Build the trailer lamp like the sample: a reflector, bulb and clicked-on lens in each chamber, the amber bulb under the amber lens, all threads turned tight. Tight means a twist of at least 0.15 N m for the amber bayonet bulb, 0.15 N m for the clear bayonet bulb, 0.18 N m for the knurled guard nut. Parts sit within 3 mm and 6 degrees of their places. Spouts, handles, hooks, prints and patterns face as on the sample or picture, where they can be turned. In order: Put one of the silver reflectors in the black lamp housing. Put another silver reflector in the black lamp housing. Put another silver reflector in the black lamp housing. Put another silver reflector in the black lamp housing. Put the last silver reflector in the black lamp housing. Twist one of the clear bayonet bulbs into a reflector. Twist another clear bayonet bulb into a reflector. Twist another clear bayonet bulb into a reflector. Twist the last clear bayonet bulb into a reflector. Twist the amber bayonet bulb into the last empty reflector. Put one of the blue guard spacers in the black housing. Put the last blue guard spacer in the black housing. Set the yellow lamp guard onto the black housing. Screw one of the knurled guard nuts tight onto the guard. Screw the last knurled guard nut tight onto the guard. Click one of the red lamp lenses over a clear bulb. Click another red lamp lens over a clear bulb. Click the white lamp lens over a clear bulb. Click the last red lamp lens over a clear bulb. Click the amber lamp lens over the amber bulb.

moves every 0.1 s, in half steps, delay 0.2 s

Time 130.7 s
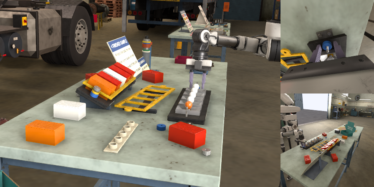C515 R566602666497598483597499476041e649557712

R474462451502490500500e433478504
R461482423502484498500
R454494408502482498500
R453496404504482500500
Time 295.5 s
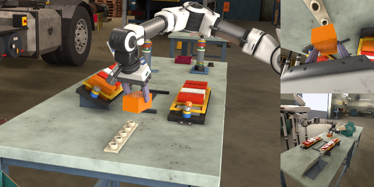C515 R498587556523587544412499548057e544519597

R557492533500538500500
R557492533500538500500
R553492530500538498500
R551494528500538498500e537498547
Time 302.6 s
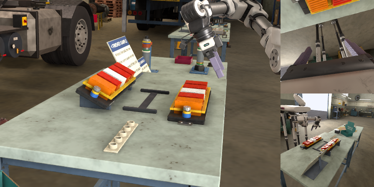C515 R570566575548587490523498597110e607513643

hold
hold
hold
hold
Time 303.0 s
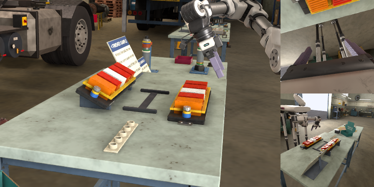C515 R570566575548587490523498597110e607513643

done
